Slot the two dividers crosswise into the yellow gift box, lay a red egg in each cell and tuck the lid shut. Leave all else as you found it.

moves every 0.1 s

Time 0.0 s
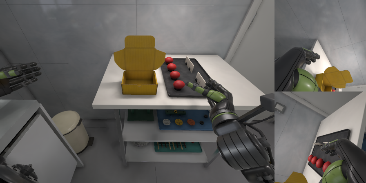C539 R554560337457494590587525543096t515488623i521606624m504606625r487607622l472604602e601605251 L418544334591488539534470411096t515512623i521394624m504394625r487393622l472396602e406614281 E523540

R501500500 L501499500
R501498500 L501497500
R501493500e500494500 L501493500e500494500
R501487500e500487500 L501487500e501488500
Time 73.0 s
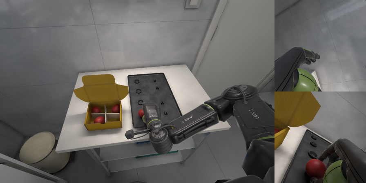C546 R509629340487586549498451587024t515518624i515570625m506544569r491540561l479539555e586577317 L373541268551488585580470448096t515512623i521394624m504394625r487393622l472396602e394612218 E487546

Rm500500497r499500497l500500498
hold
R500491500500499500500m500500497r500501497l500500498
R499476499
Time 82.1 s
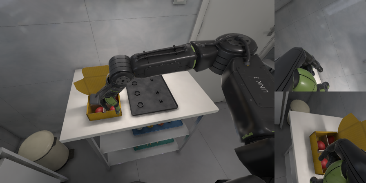C546 R474603327518598490415521549026t515518624i515575626m506543574r490540566l478539559e563541328 L374540268551488585580470448014t515474625i515433625m506456575r490460566l479461560e394611218 E487546

hold
R504495505499503504500t500505500i500495500 L506506511499502503500
R507489511498507508500 L510514523498504505500
R511486516497509511500i500494500 L515519533497506507500
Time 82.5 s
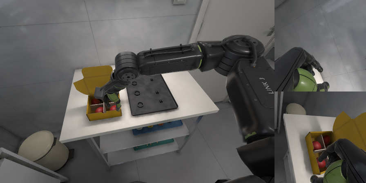C546 R476601331509599487417515554020t515522624i515571626m506543574r490540566l478539559e567542327 L377545275555493583579473445014t515474625i515433625m506456575r490460566l479461560e396613219 E487546

R512486518496510512500t500504500i500496500 L518522539497507509500
R512486518496510513500 L519524541497507510500
R511485518496510513500t500501500i500497499 L518524541496507510500
R510485518496511513500t500505499i500492498m500500499r500500499l501500499 L518524541496507509500
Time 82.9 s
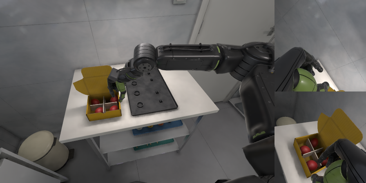C546 R480594339488597481425503566015t515525624i515567625m506543574r490540566l478539559e579545324 L384556293564506576576481438014t515474625i515433625m506456575r490460566l479461560e401617222 E487546

R509486518496511513500t500501500i500498500m500500501r500500501l501500500 L518524541496507509500
R509486518496511513500t500504499i500496499m500500499r500500499l500500499 L518524541496507510500e506504513
R509486518497510513500t500499501i500504501m500500501r500500501l500500501 L518525541497507510500
R508487518497510513500 L518524542497507509500
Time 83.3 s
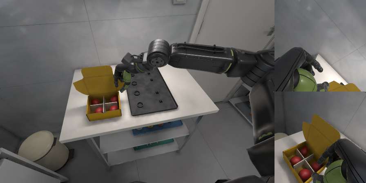C546 R482589347466592480437494578012t515527624i516565625m506543574r490540566l479539559e588549320 L393568312571519568570488430014t515474625i515433625m506456575r490460566l479461560e404619227 E487546

R507487518496511513500 L518524542496507509500
R505487518496511513500 L518524541496507510500
R503487518496510513500e509504495 L518524541496507510500
R502489518496510513500 L518524541496507510500
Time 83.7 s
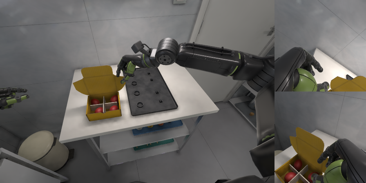C546 R483583356445582482453488587014t515526625i516567626m506543574r490540566l479539560e593551317 L401579330575533558563494423014t515474625i515433625m506456575r490460566l479461560e403618234 E487546

R501489518496511513500 L517525541497507510500
R500489518496511513500 L518525541497506509500
R498489518496510513500 L519524541496506509500
R496491517496510513500 L519524541496506509500
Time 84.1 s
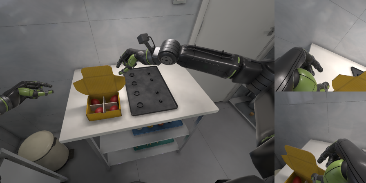C546 R482578364428568487470486594014t515526625i516567626m506543574r490540566l479539560e594555317 L409591348575546548555498416014t515474625i515433625m506456575r490460566l479461560e403616245 E487546

R494493517497510512500 L519524539497506509500
R491496514497509510500 L517521532498505507500
R489499509498507508500 L514516522498503505500
R492499504499504505500 L508508511
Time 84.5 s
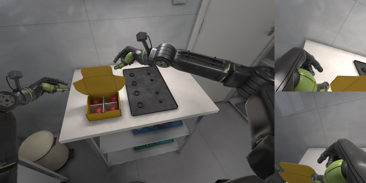C546 R478577370419558493482487598014t515526625i516567626m506543574r490540566l479539560e591560318 L415600359573554541549500413014t515474625i515433625m506456575r490460566l479461560e406614254 E487546

hold
hold
hold
hold
hold
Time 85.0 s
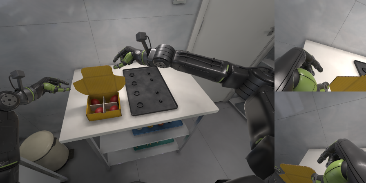C546 R477577370418556494484487598014t515526625i516567626m506543574r490540566l479539560e590561318 L416600361573555541549500413014t515474625i515433625m506456575r490460566l479461560e406614255 E487546

R500500499 L499500500
R499500499
L499499499
hold
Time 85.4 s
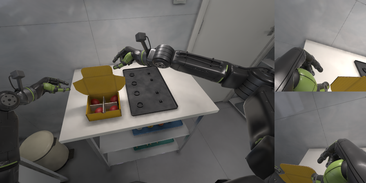C546 R477577370418556494484487598014t515526625i516567626m506543574r490540566l479539560e590562318 L416601361573555541549500413014t515474625i515433625m506456575r490460566l479461560e406614255 E487546

hold
hold
R494504498t500507500i500495500
R488508497500499500500
R486510498t500506500i500494500
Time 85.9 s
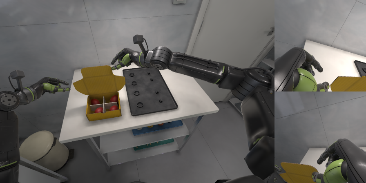C546 R474579370418556493483487598007t515531625i516564626m506543574r490540566l479539560e588563319 L416601361573555541549500413014t515474625i515433625m506456575r490460566l479461560e406614255 E487546

R487509498499499499500t500506500i500494500
R489507498t499505500i500494500e489500505
R491506498500499500500t500506500i501494500
R495503498t500506500i501494500
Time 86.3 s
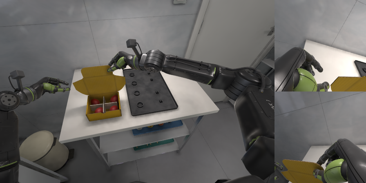C546 R469583370418557491482488598000t515538625i516557626m506543574r490540566l479539560e584564321 L416601361573555541549500413014t515474625i515433625m506456575r490460566l479461560e406614255 E487546

Rt500506500i501494500
Rt500505498i501494498r500500499
Rt501509496i502490496m500500498r500500497l500500498
Rt502514494i502489495m500500497l501500497
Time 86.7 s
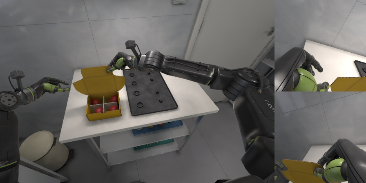C546 R469583369418557491481488598000t515539625i517551625m506543574r490540565l479539559e583565321 L416600361573555541549500413014t515474625i515433625m506456575r490460566l479461560e406614255 E487546

Ri501492496m500500497r500500497
Rt501514495i501493497m500500497r500500497l501501497
Ri501493497m500500497r500500497
hold
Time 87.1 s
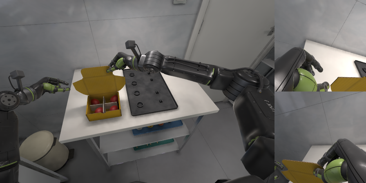C546 R469583369418557491481488598000t515538625i517550625m506543569r490540561l479540555e583565321 L416601361573555541549500413014t515474625i515433625m506456575r490460566l479461560e406614255 E487546

R501497499i501493497m500500497r500500497l500500498
hold
Ri501493497m500500497r500501497l500500498
hold
Rm500500497l500501498
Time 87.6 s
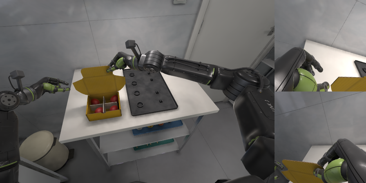C546 R469583369418557491481488598000t515538625i517550625m506543566r490541558l479540553e583565321 L416601361573555541549500413014t515474625i515433625m506456575r490460566l479461560e406614255 E487546

R501499498503500501500m500501498r499501499
R501499497508500502500
R501499495514500503500
R502499493517500503500t502515495i501494497m500501499r500501499l500501499
